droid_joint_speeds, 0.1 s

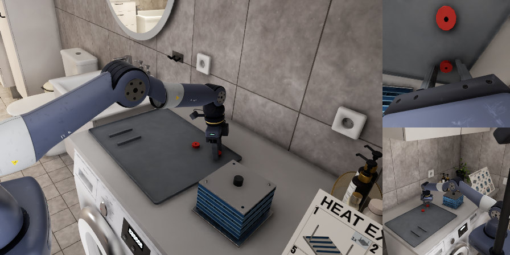R joints -14 80 24 -9 71 59, 741 133 21, 12 -12 -99, 68 73 -1, 48. Torso joints 588. Base. Camera 239 -547 618, 42 75 -51, 88 -47 5

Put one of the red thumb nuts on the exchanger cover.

[0.00, 0.02, -0.02, -0.01, 0.02, 0.00, 0.93, -0.001, 0.000, 0.000, 0.00]
